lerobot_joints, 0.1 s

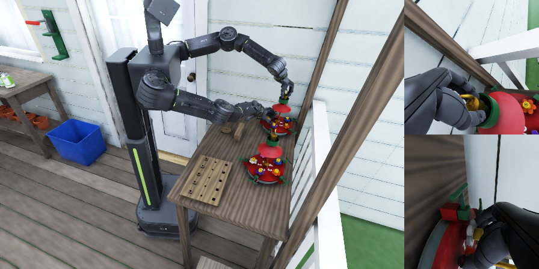R joints 64 -9 -94 43 22 -23 2, 652 153 49, 70 -12 -70, 23 97 6, 45, tips 8 13 104, 14 71 105, 3 69 105, -10 70 102, -23 71 92. L joints 107 14 -126 63 82 -62 83, 692 140 225, -1 0 -100, -88 -48 0, 18, tips 15 -24 104, 20 -54 105, 5 -55 105, -8 -33 51, -18 -33 46. Torso joints 768. Base. Camera 318 -921 774, -6 78 -62, 100 7 0
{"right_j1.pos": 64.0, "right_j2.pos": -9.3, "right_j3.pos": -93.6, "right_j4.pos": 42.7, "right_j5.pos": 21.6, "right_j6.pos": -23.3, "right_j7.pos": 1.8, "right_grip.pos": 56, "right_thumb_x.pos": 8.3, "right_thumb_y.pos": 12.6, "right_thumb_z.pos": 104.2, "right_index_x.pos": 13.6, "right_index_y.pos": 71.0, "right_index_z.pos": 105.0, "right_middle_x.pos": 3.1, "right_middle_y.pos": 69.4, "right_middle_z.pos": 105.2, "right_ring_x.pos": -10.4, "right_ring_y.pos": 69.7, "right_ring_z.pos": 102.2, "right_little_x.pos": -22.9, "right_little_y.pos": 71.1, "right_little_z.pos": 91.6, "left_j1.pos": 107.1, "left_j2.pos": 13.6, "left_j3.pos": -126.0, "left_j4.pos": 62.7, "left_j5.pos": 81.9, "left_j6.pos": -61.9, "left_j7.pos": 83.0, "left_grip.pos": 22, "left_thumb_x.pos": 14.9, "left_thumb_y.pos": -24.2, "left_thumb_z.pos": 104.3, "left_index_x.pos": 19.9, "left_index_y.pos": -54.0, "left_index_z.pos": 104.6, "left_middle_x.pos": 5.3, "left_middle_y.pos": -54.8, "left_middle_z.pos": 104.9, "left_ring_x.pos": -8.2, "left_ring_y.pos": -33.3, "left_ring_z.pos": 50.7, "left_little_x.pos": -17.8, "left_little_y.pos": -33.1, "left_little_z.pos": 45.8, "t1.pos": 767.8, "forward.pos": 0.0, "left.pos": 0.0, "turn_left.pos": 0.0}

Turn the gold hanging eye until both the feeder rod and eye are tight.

{"right_j1.pos": 64.0, "right_j2.pos": -10.0, "right_j3.pos": -94.5, "right_j4.pos": 40.8, "right_j5.pos": 23.6, "right_j6.pos": -22.7, "right_j7.pos": 0.5, "right_grip.pos": 56, "right_thumb_x.pos": 12.6, "right_thumb_y.pos": 11.0, "right_thumb_z.pos": 103.9, "right_index_x.pos": 17.5, "right_index_y.pos": 69.0, "right_index_z.pos": 105.4, "right_middle_x.pos": 3.3, "right_middle_y.pos": 69.2, "right_middle_z.pos": 105.2, "right_ring_x.pos": -10.5, "right_ring_y.pos": 70.0, "right_ring_z.pos": 102.2, "right_little_x.pos": -22.7, "right_little_y.pos": 71.7, "right_little_z.pos": 91.4, "left_j1.pos": 104.9, "left_j2.pos": 24.0, "left_j3.pos": -119.4, "left_j4.pos": 68.2, "left_j5.pos": 84.8, "left_j6.pos": -45.6, "left_j7.pos": 47.3, "left_grip.pos": 3, "left_thumb_x.pos": 13.0, "left_thumb_y.pos": -37.9, "left_thumb_z.pos": 100.3, "left_index_x.pos": 18.7, "left_index_y.pos": -49.8, "left_index_z.pos": 103.9, "left_middle_x.pos": 5.2, "left_middle_y.pos": -49.2, "left_middle_z.pos": 103.0, "left_ring_x.pos": -8.2, "left_ring_y.pos": -33.3, "left_ring_z.pos": 48.7, "left_little_x.pos": -17.8, "left_little_y.pos": -34.1, "left_little_z.pos": 43.8, "t1.pos": 767.1, "forward.pos": 0.0, "left.pos": 0.1, "turn_left.pos": 0.0}
